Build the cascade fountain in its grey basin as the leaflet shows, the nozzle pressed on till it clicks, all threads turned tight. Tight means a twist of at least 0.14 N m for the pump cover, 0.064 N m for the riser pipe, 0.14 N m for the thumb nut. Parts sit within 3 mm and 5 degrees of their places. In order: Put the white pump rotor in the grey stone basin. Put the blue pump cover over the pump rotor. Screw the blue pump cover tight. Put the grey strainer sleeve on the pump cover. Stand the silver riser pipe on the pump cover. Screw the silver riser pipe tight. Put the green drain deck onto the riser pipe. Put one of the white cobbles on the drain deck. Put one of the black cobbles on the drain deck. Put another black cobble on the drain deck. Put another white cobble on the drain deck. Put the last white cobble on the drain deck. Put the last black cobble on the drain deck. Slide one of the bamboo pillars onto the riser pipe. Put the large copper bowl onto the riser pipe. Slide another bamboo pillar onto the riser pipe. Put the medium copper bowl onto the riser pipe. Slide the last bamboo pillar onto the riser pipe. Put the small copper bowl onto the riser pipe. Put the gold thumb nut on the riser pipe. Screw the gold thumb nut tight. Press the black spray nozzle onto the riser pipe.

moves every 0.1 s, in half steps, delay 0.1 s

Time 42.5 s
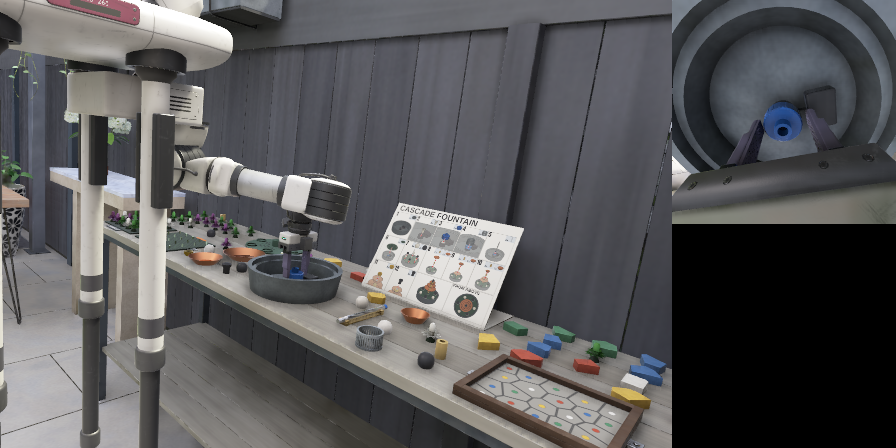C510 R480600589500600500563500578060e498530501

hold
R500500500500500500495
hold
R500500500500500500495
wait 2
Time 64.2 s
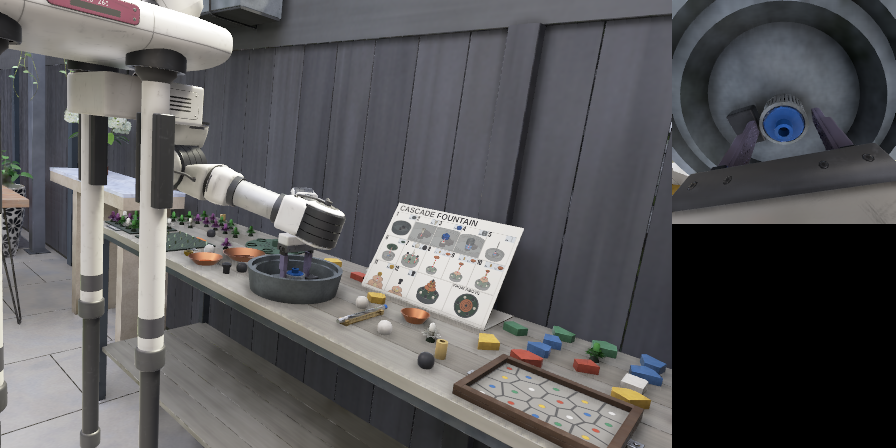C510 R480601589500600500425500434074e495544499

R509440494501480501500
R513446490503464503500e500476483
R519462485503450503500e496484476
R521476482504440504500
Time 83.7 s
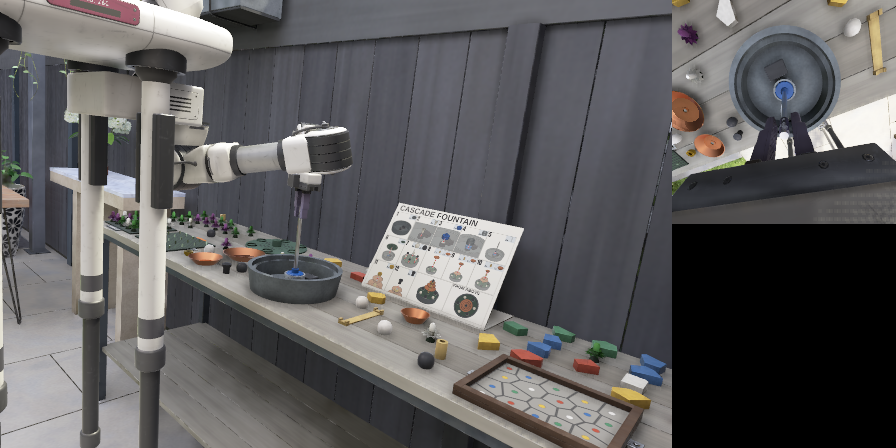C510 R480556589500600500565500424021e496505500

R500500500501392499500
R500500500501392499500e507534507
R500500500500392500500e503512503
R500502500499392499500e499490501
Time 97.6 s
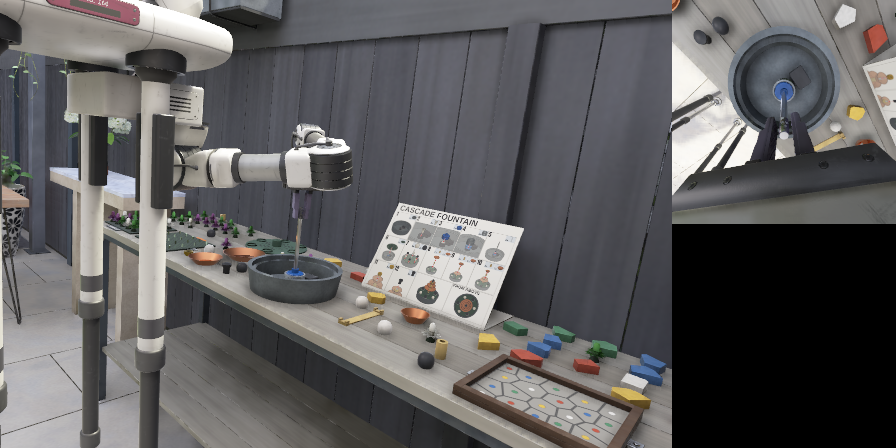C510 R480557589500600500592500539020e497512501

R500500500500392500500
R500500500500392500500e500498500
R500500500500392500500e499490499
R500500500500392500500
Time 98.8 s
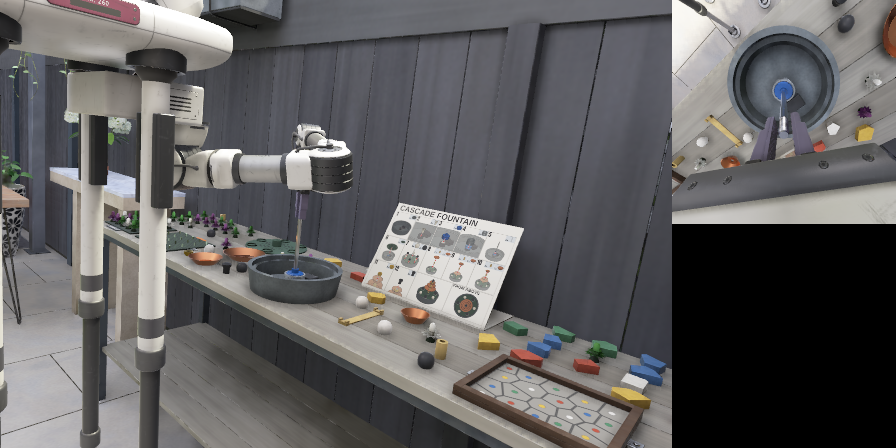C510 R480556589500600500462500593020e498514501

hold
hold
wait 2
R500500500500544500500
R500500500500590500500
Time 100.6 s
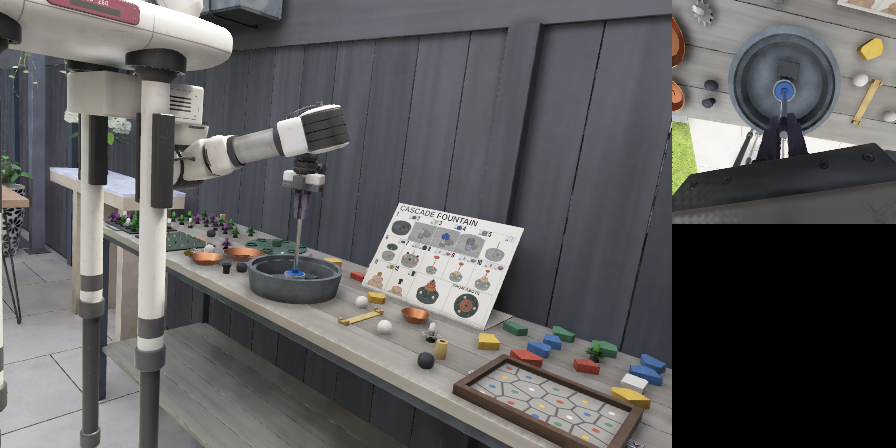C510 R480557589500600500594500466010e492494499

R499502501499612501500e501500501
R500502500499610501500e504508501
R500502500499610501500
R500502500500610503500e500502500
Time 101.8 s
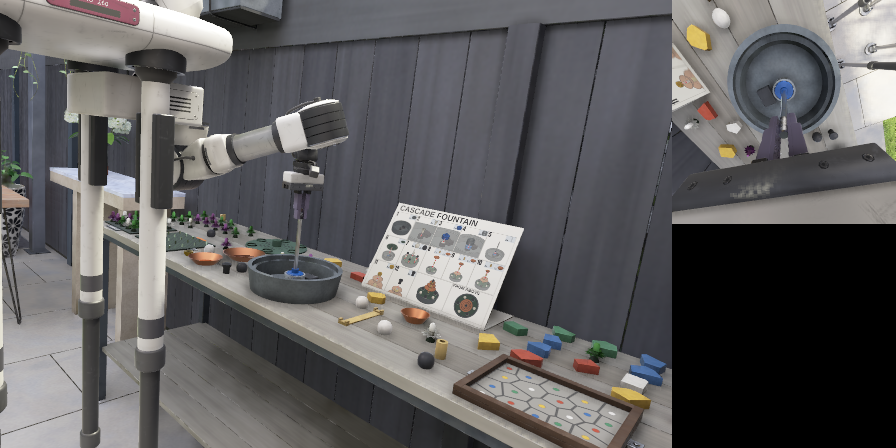C510 R480557589500600500416500446011e492491499

R500500500500514500500
R500500500500512500500
R500500500500510500500
R500500500500510500500
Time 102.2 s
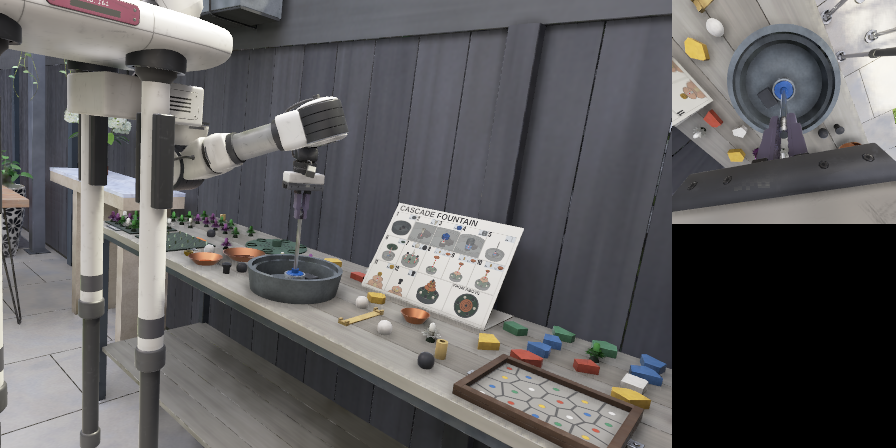C510 R480557589500600500411500454010e491490499

hold
hold
hold
R500500500500502500510
hold
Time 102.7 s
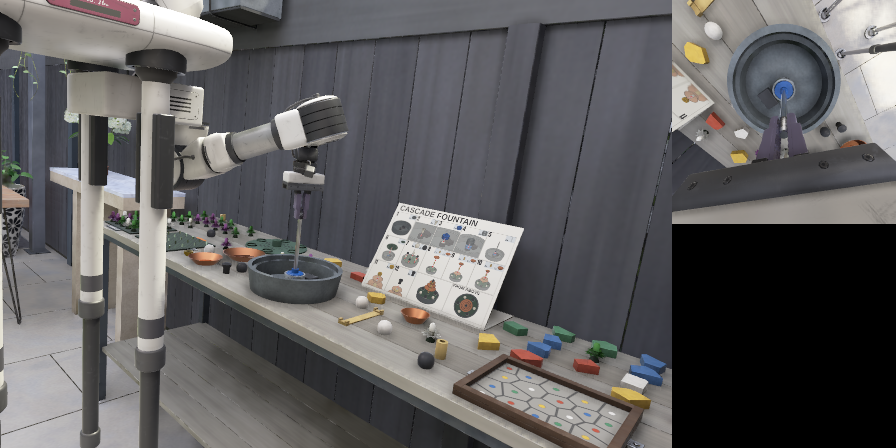C510 R480557589500600500410500457010e491489499

hold
hold
hold
hold
R500478500500500500505
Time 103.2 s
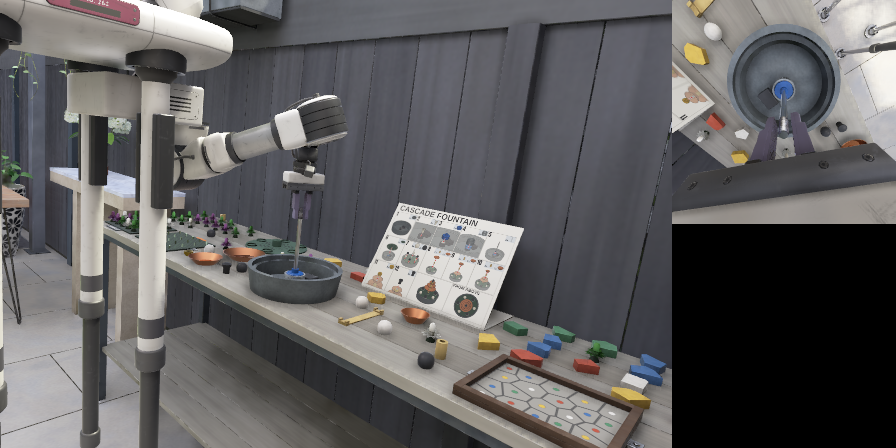C510 R480557589500600500409500458020e491489499

R500456506500498500500
R495456527494488497500
R489472555490478496500e520504581
R485500579486470491500e533528613
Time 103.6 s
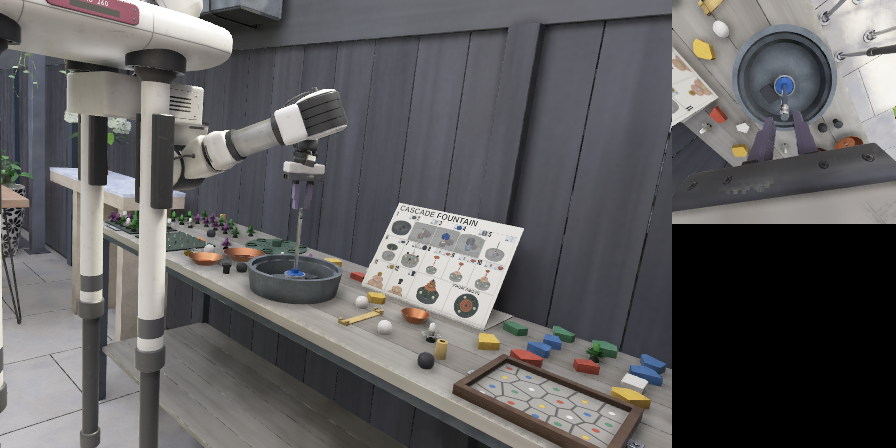C510 R480550591501600499411500455025e490486502

R483524592485466490532e524526630
R482534593486462489500
R482534593487462487500
R482534593487462487500
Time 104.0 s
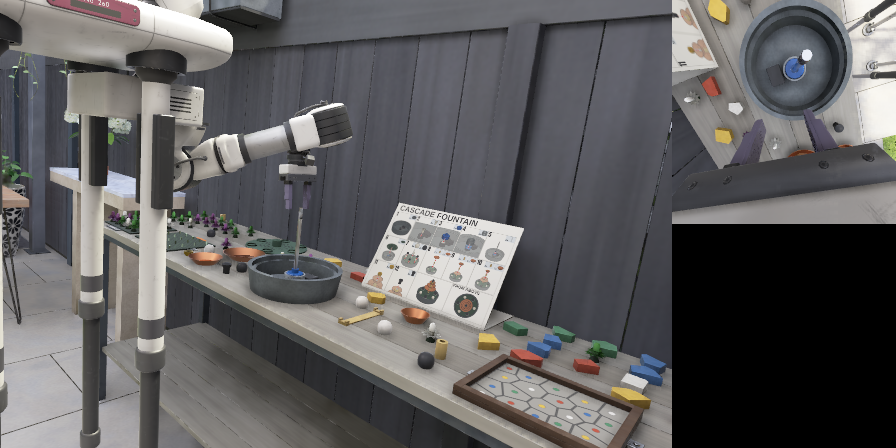C510 R476553609509599489424500435054e495490527

R482536596489462486500
R482536596490462484500
R483534595492464483500
R483534595492464483500
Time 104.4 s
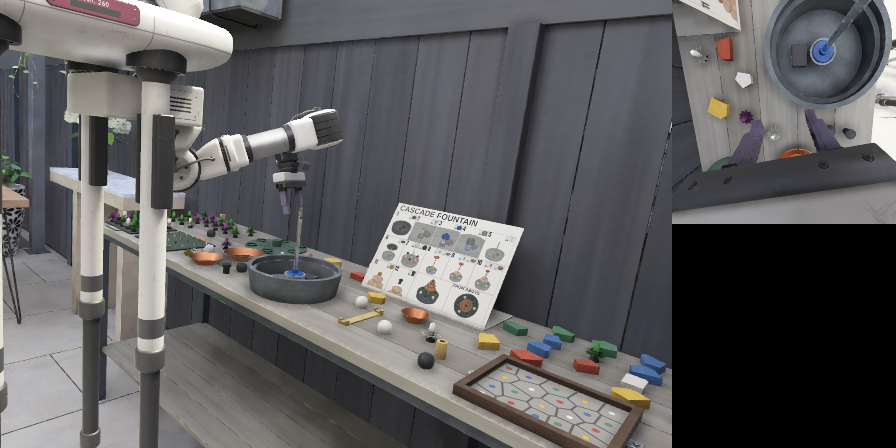C510 R472561631524596484447499415057e490493553

R483534595493462482500
R482536596496462482500
R483534595496462482500
R483534595497462483500
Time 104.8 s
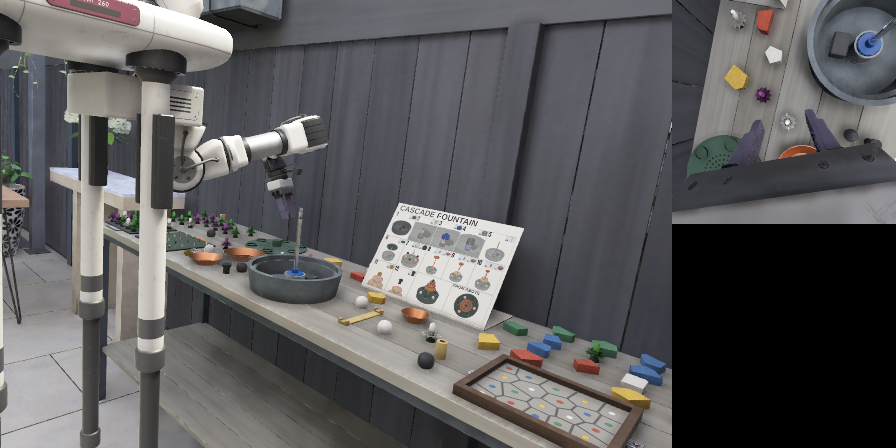C510 R468568651539591488471499404057e481497574

R483536595499462482500
R485536596500462480500
R485536596502462482500
R482534596503462480500
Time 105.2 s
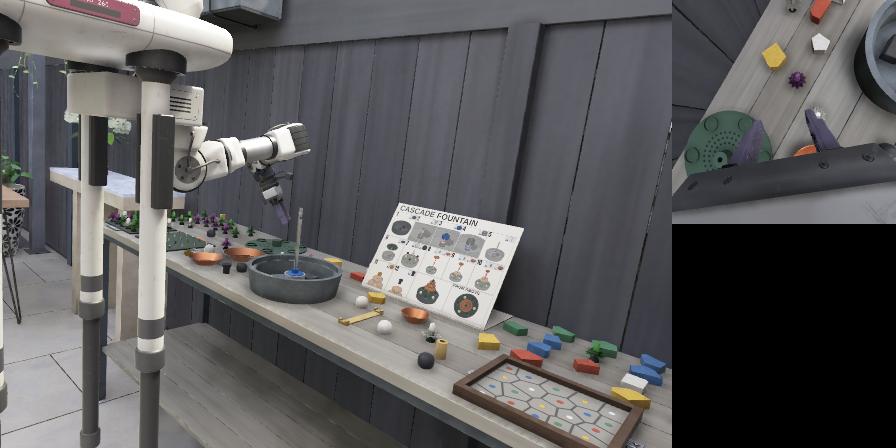C510 R464576671553585498498499400057e469503589

R482534596504462482500
R483534597504460482500
R485536596506462483500
R483536595507462482500
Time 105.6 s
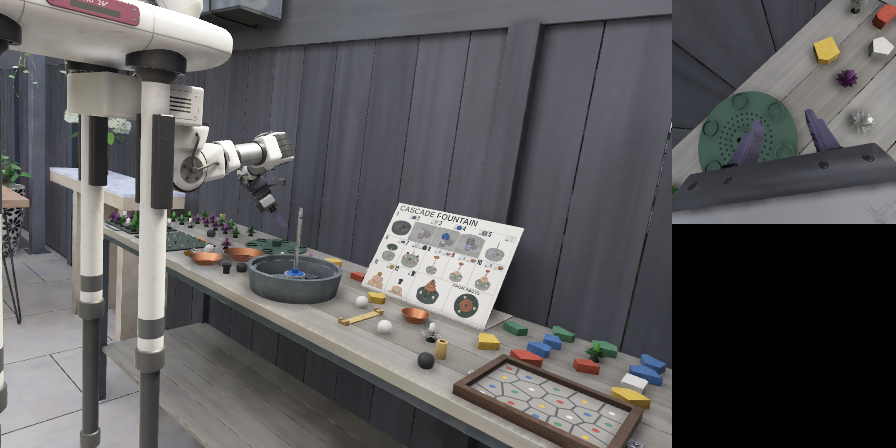C510 R461582688561578513522499402057e457510600

R483536595509462483500
R485540593510462485500
R488544585510466485500
R492544561509474489500
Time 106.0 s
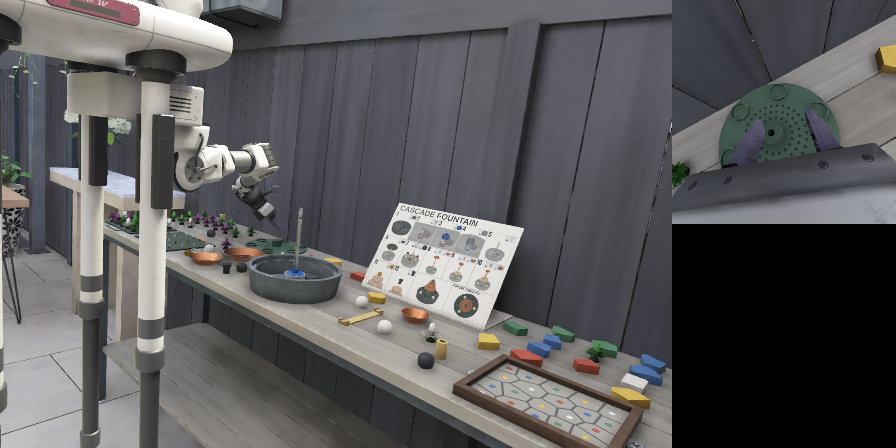C510 R457591710564568535549499413057e446519606

R495540535506484494500
R500524514
R500510503
hold
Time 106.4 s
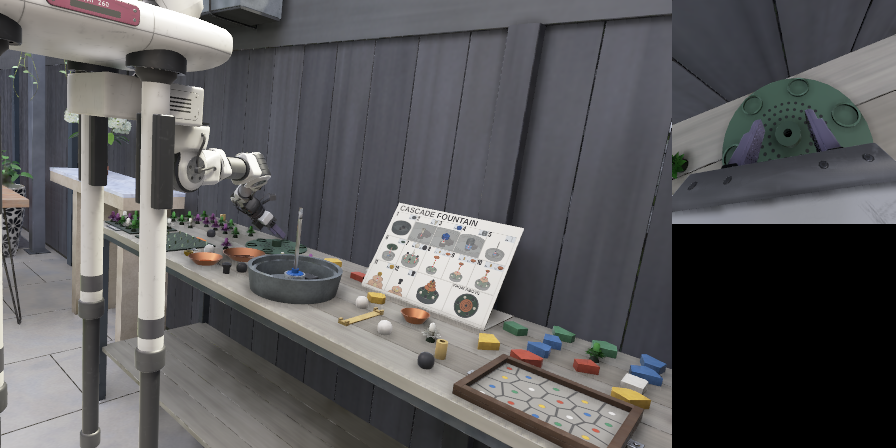C510 R455597716563564544557499418057e440527609

hold
hold
R500512500
R499524499
R499534499
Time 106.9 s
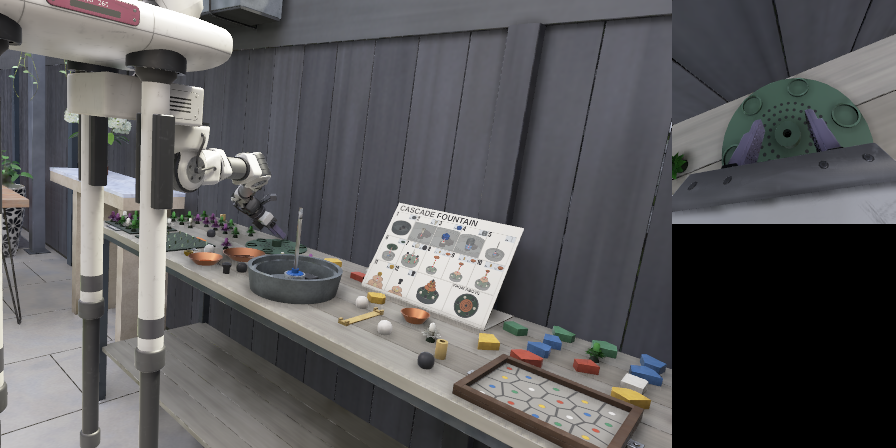C510 R456598716563564544557500418057e440527609

R499534499
R500530500
R499526499
R500516500
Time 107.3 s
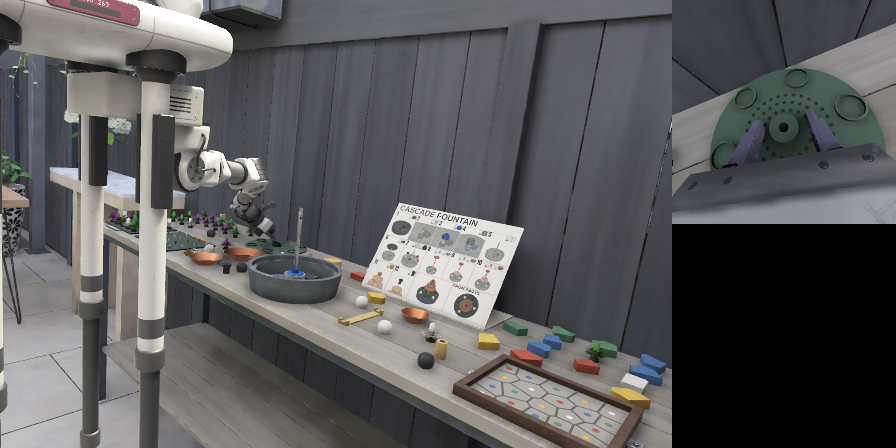C510 R455605716563564544557500418057e439532609

R500506500
hold
R500500500500500500460
R500500500500500500460
R500500500500500500460
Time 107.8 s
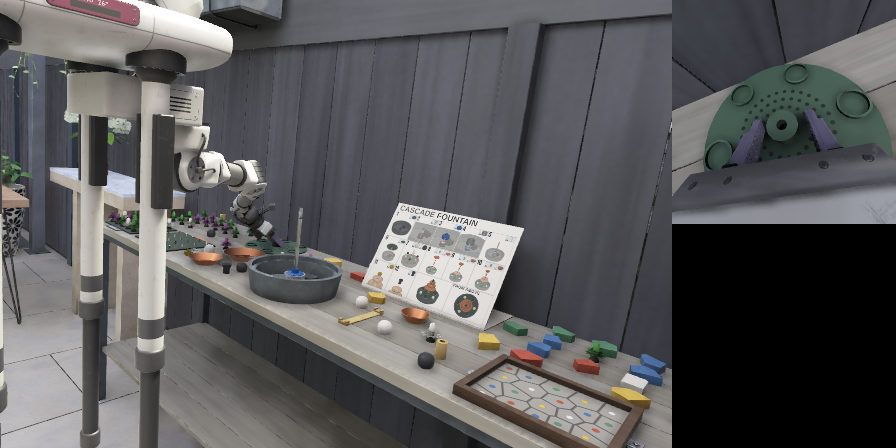C510 R455607716563564544557500418057e438533609

R500500500500500500460
R501500499500500500462
hold
hold
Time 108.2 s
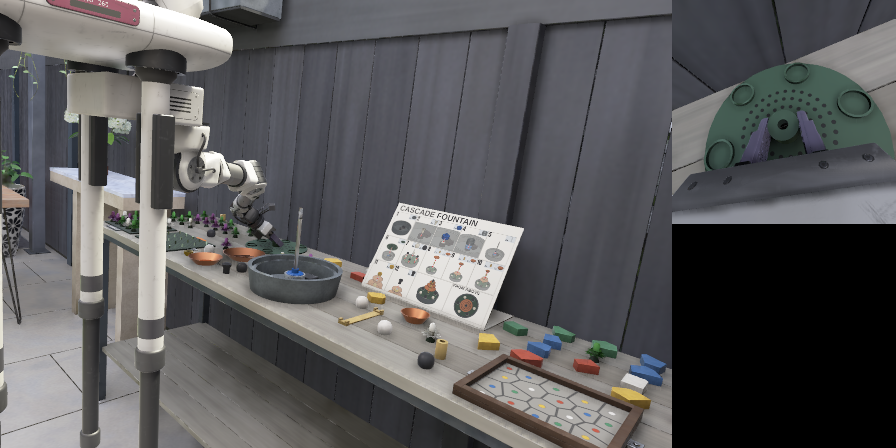C510 R455607716563564544557500418037e438533609

hold
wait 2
R501476496500498500500
R502450487500496500500
R509424466500490500500
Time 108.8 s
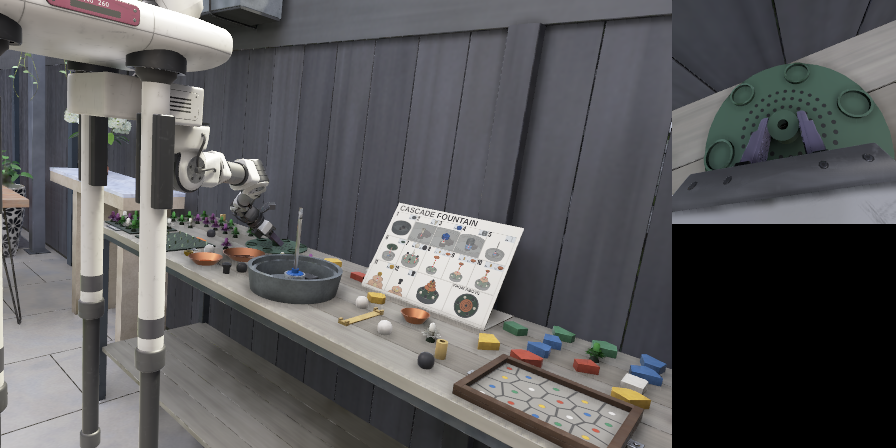C510 R455604715562564544558500419037e439532609

R512418441499484501500
R519422422499478501500
R521430413499476501500e598398423
R521436407499474501500e587402415
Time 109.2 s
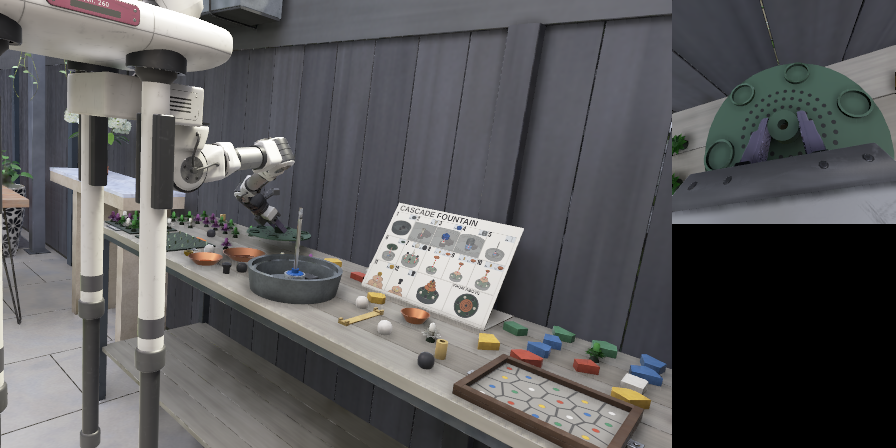C510 R458590705557565550566500425037e458514600

R519436405499474501500e586426405
R519436405499474501500e586450393
R522434408499474501500e585470384
R521434410499474501500e579482378
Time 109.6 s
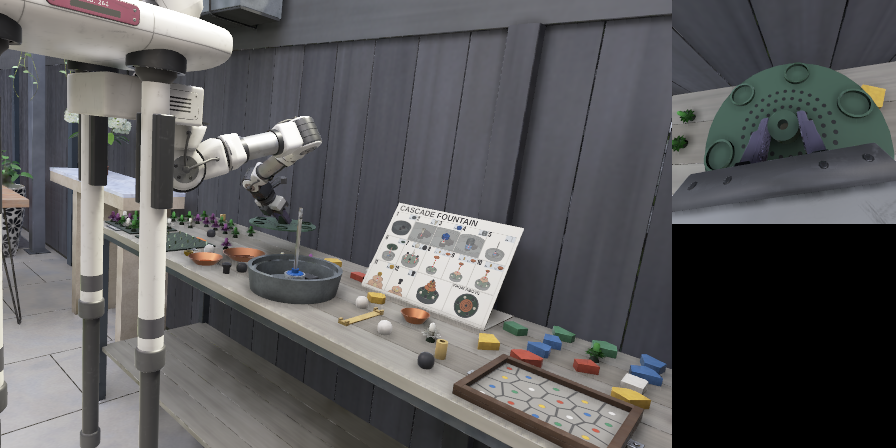C510 R462576683544566561581500441037e476498580

R518432410499474501500e575502371
R518432410499474501500e564504365
R521434410500472500500e550510365
R521434410500472500500e536496359
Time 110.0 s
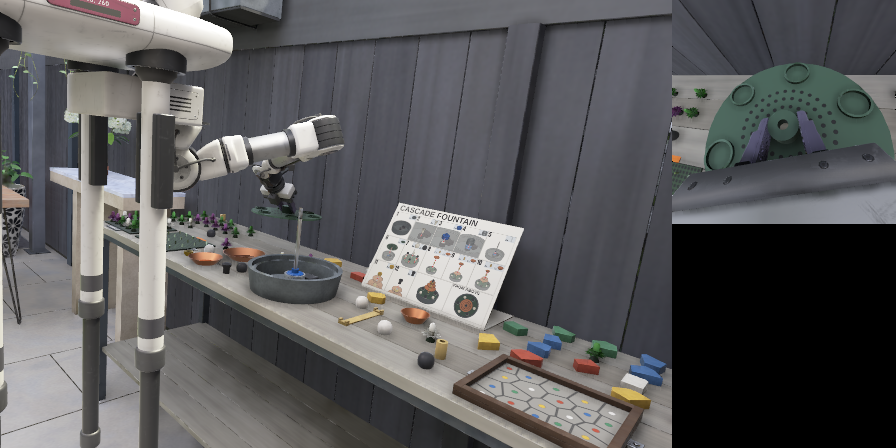C510 R466562664531568567590500457037e491496554

R521434407499474501500e524504359
R521434407499474501500e510494359
R521440404500474500500e493480358
R521444401500476500500e486496360
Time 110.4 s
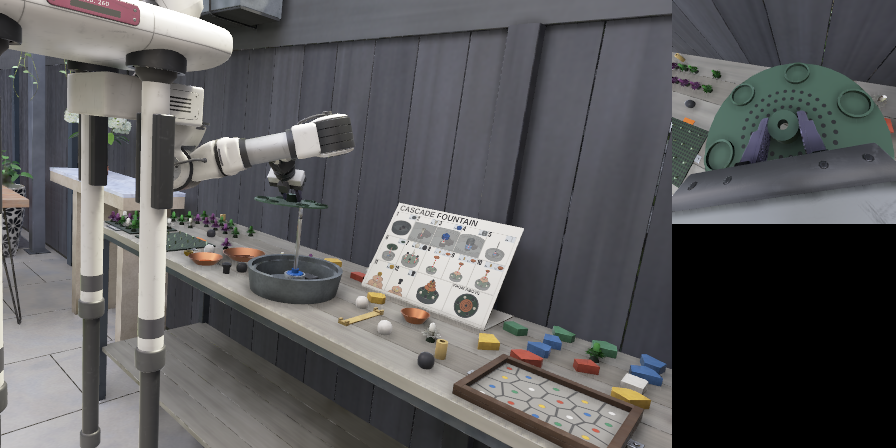C510 R470551647519569570596500473037e497496525

R520452397500476500500e482524358
R520462394500476500500e473534361
R520470391503478500500
R520478388503480500500
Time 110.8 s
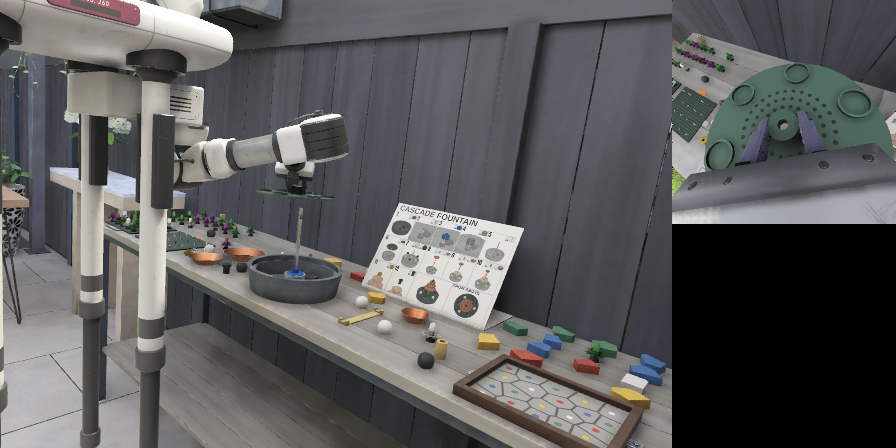C510 R475541623506569572600500492037e493498495

R521486390506482500500
R521496393508482500500
R518506398508484500500
R514518425507488501500
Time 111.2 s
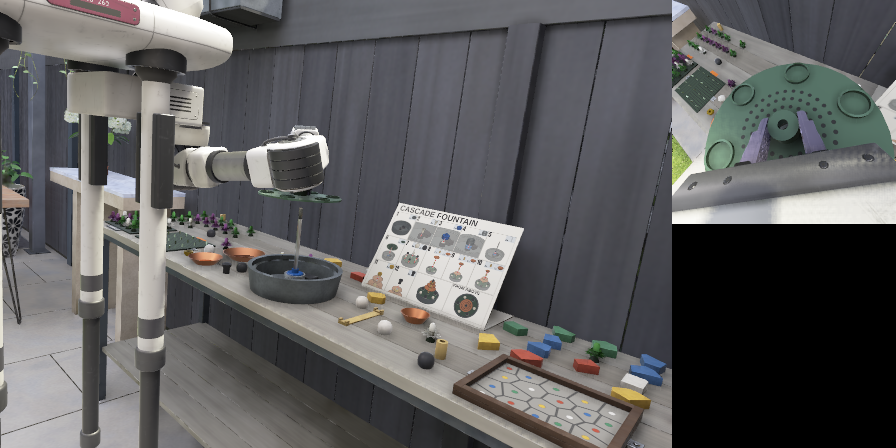C510 R478539602497567574600500504037e482511469

R508526456504492501500
R503520483
hold
hold
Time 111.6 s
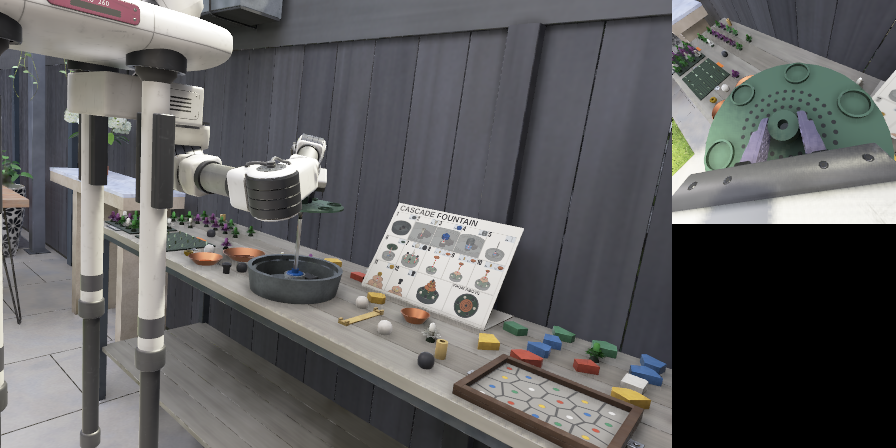C510 R480544591492565576599500511037e473524459

hold
hold
R503510500
R500520500
R500522500
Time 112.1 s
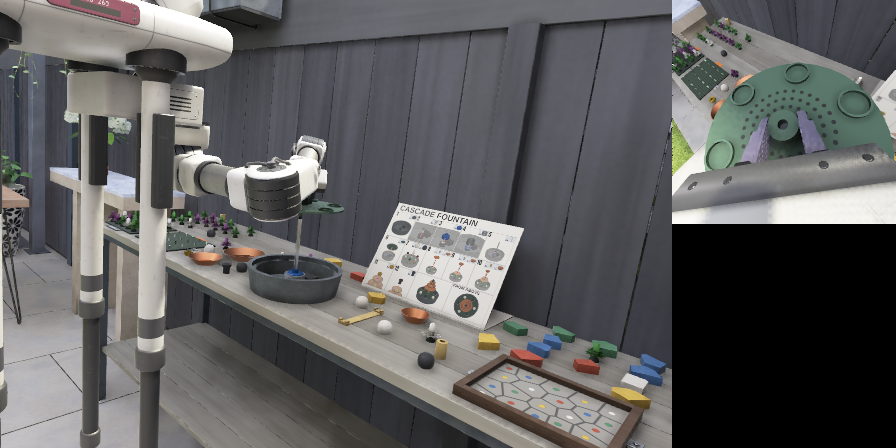C510 R480545592492565576599500511037e473524459

R500518500
R501516499
R499512499
R499506499
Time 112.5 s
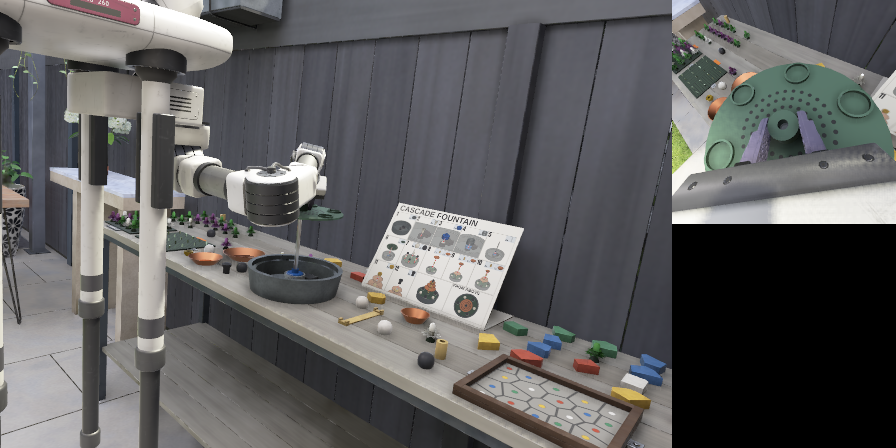C510 R480549592492565576599500511037e473526458

R500502500
hold
hold
hold
R500518500
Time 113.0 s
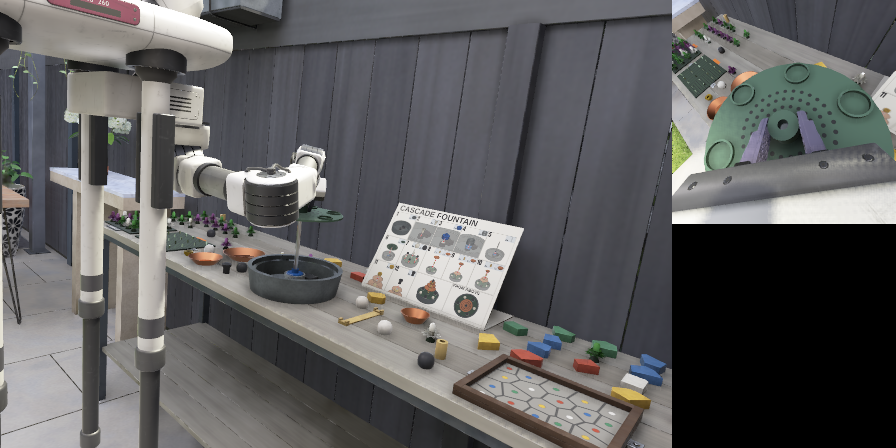C510 R480550592492565576599500511037e473527458

R500540500
R499554499
R499556499
R499558499
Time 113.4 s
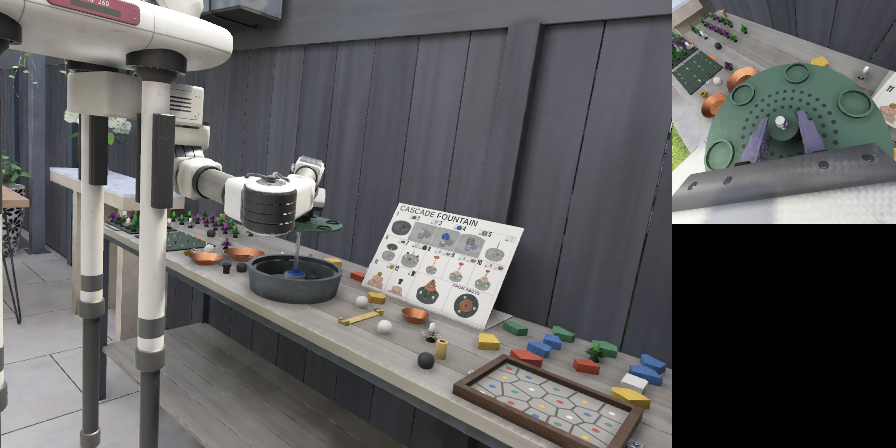C510 R480559592492564576599500511037e472530458

R499558499
R500558500
R500558500
R499558499
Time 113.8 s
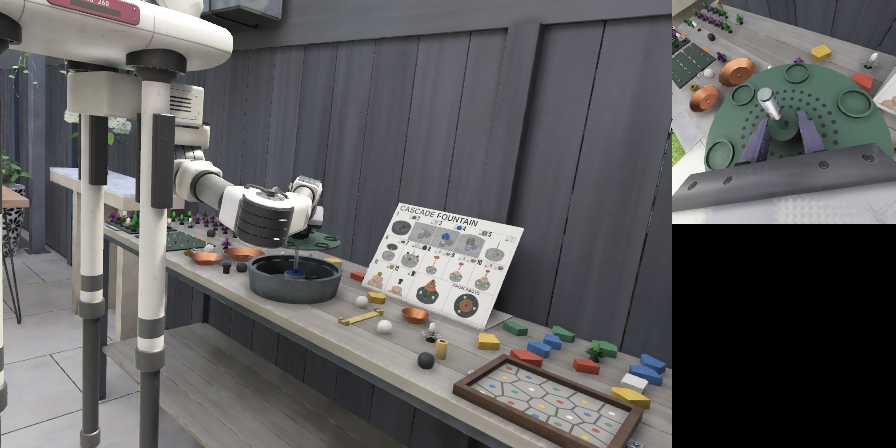C510 R480571592492564576599500511037e471536457

R500558500
R500558500
R500558500
R499552499
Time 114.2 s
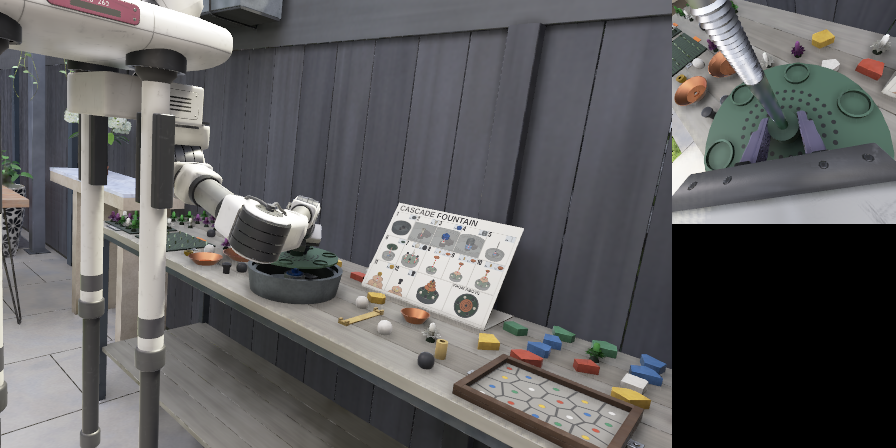C510 R480582592492565576599500511037e469542458

R499546499
R500534500
R500522500
R500510500
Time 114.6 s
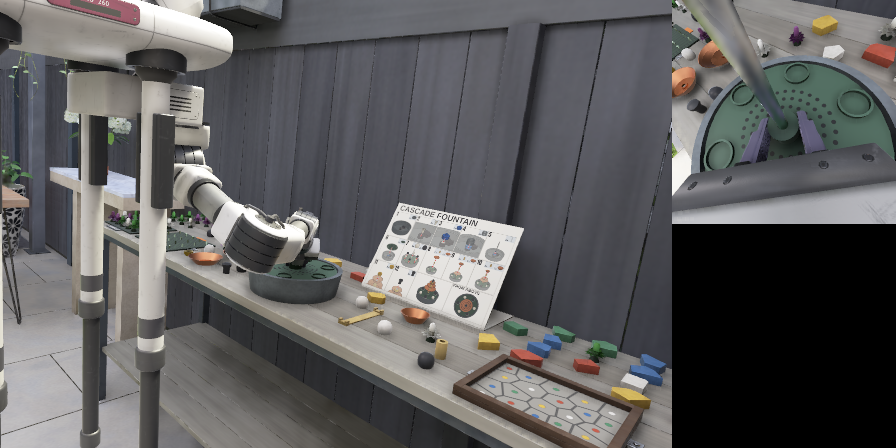C510 R480592592492565576599500511037e468547458

hold
R500502500
hold
hold
R500502500501500499517
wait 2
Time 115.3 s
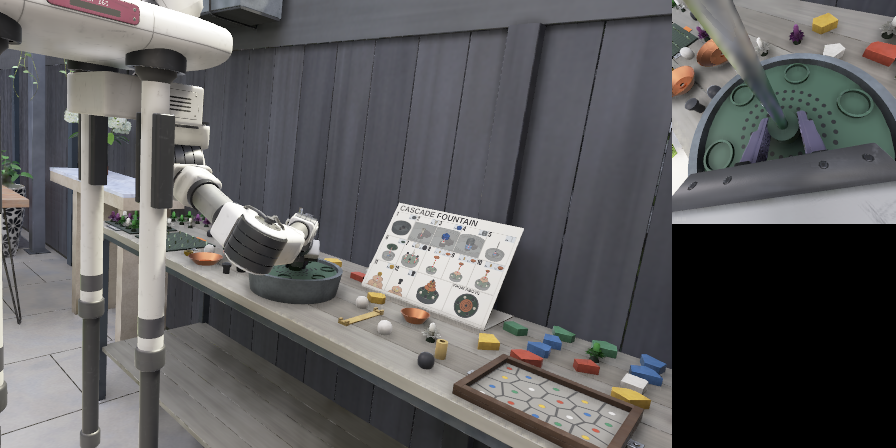C510 R480593592492564576599500510037e468548458

R500502500500500500500
hold
R500502500
hold
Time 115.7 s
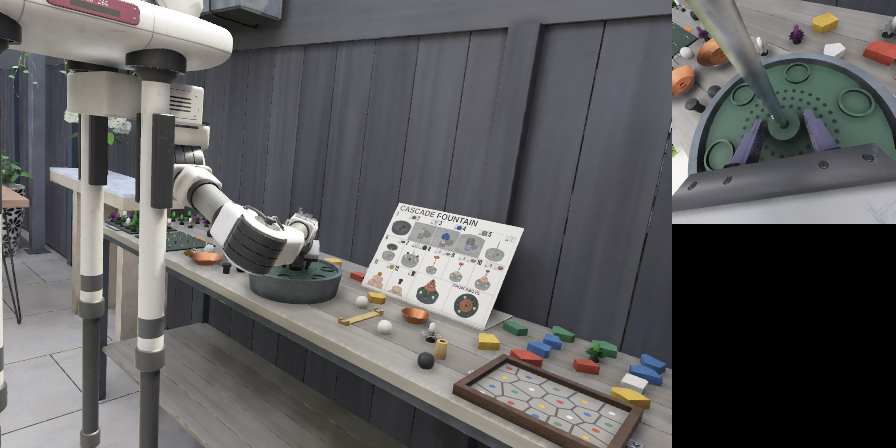C510 R479593592492564576599500510054e467548458

hold
hold
hold
R502486482
R503468463
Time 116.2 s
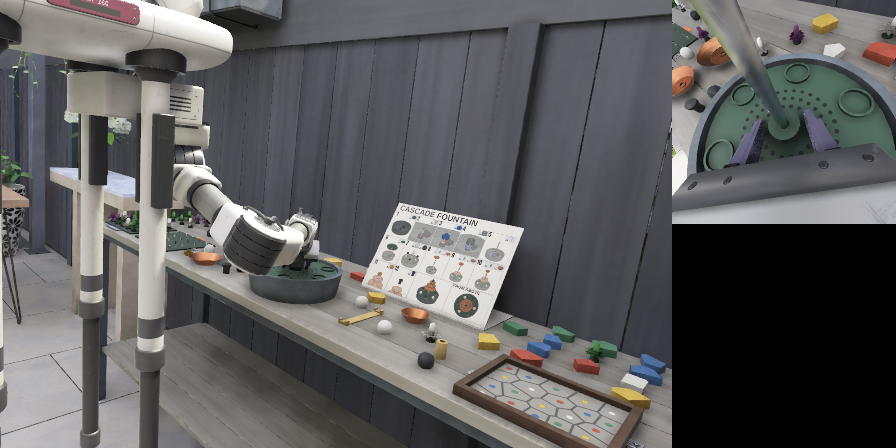C510 R479593591492564576599500511054e467548458

R505440453
R505420453
R502402467497498500500
R499394484497498500497e499450490
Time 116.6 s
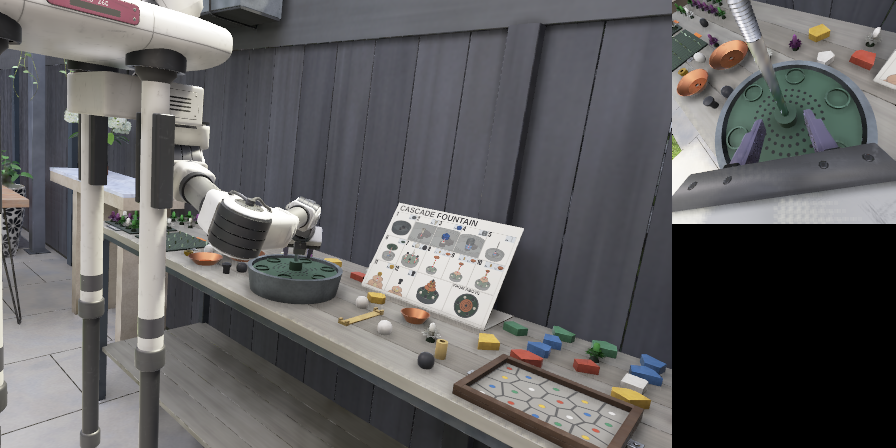C510 R481580582492565576599500510054e461540451

R499390496497498500500
R499390499
R497390500497496500500
R491392506496494499500
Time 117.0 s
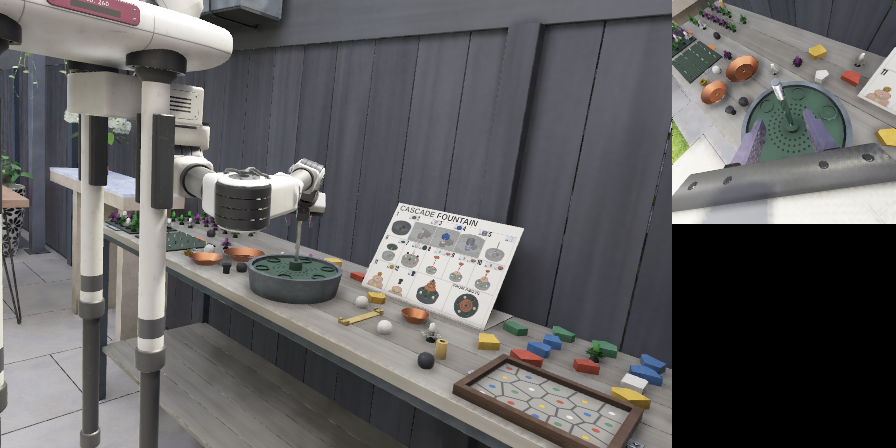C510 R480556580491566574599500511051e462528449

R477406525490492498500
R460426548484490498500
R446464567479488498500
R437500579476486495500
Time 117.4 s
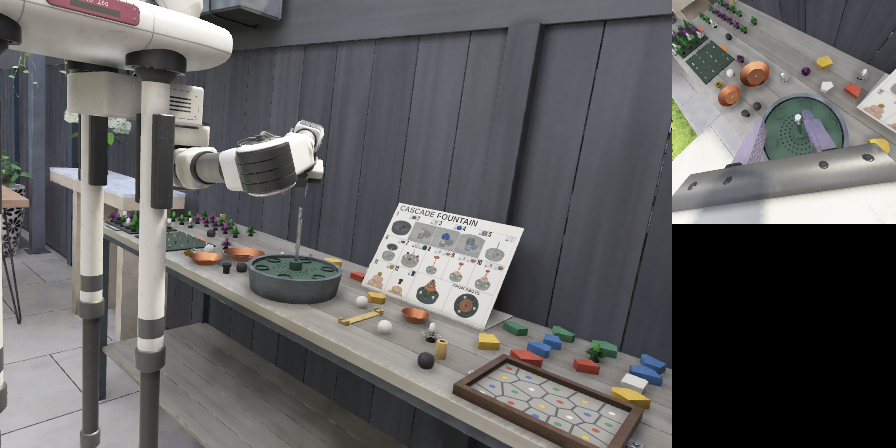C510 R474538587488573567598500518051e470513456

R434526581476484495500
R434538578477484494500
R436544577479486493500e562460638
R436546574480486494500e556482643
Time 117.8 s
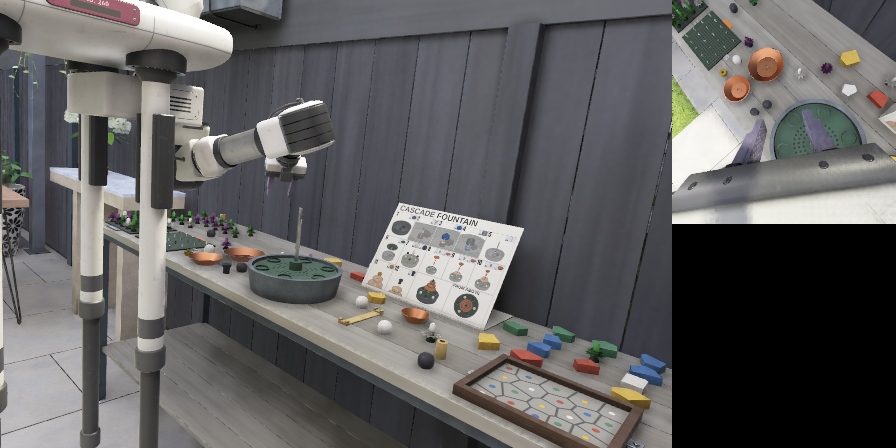C510 R461544603485584552596500528051e484494480

R434548573480486494500e552506648
R436548571482484493500e535500647
R433550571485484493500e520502649
R433552569485484493500e514522646
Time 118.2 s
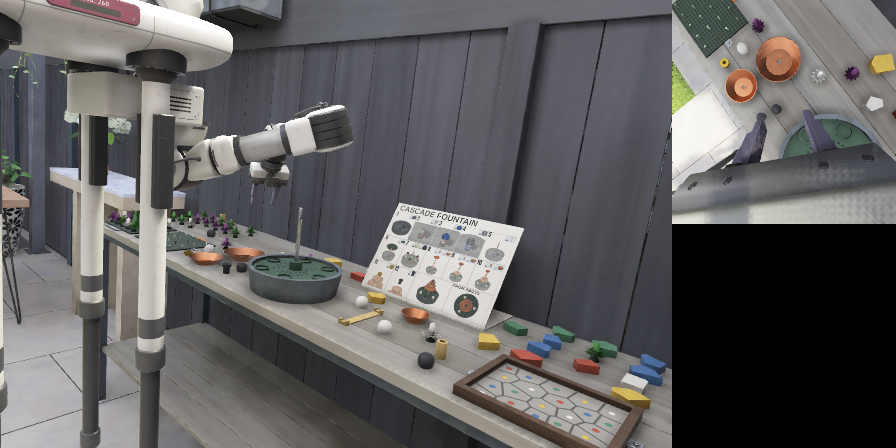C510 R449553617484590539593501537051e495493511

R433554569486484491500e504530644
R434554567486484491500
R434552567486484491500
R433552566487484493500
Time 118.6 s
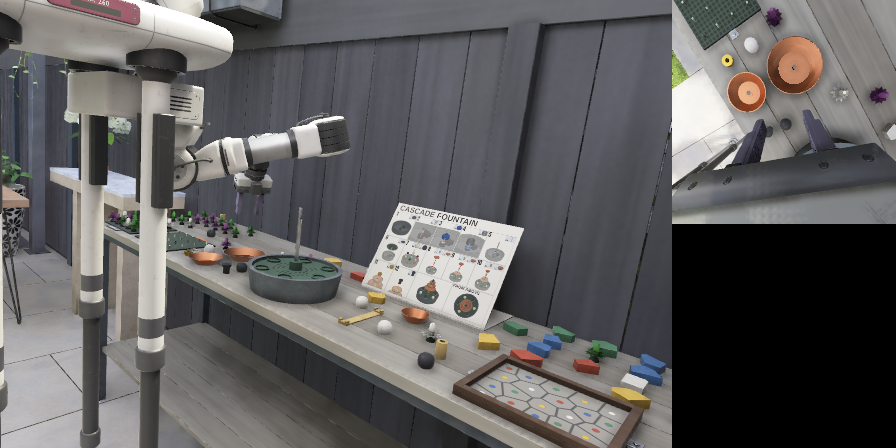C510 R435564631485595527588500548051e495496542

R433554569487484493500
R434554567487484490500
R434552567487484490500
R434552567487484490500
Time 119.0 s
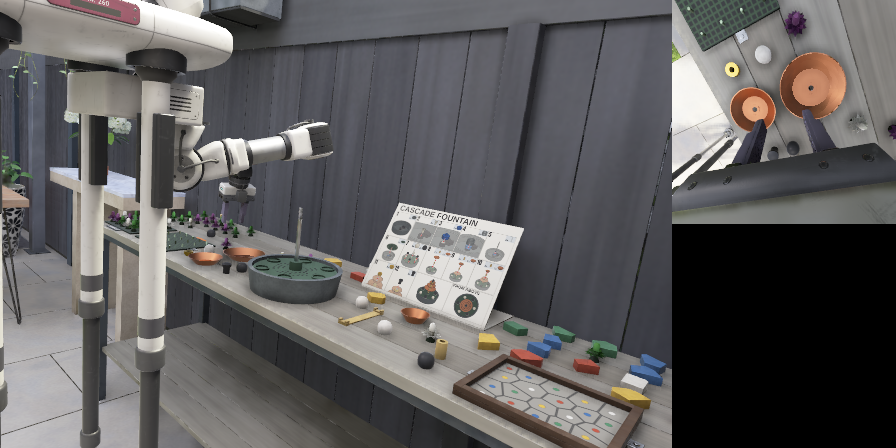C510 R421576646489598516582500558051e485500569

R434554567487484490500
R436554566489484489500
R438556563490486490500
R446556556492488491500
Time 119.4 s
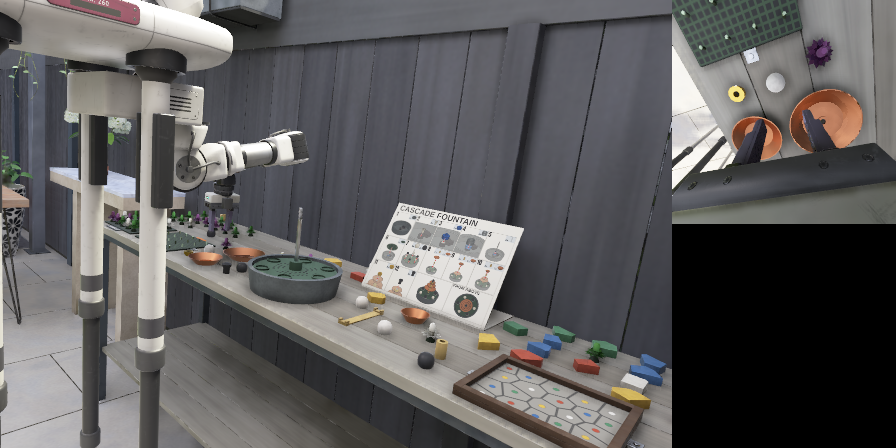C510 R405588661496600504573500568051e469508591

R463552539496492493500
R480542522499494496500
R493524510
hold
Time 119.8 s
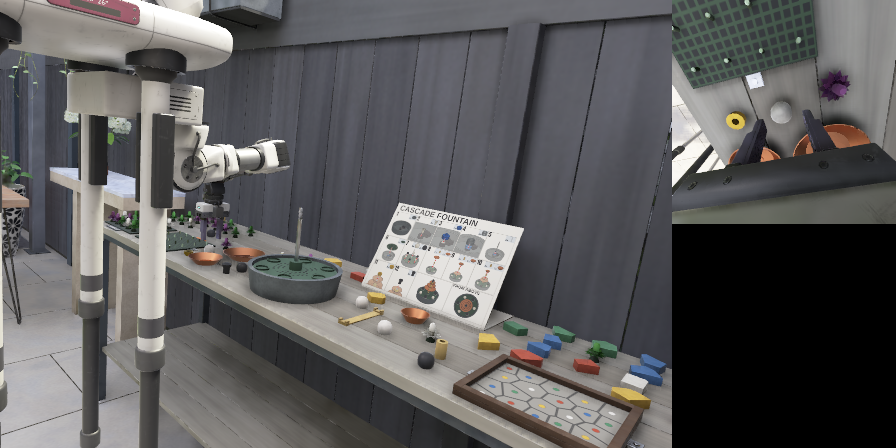C510 R398599668500600500569500572051e456515601

hold
hold
hold
R501512496
R500524492
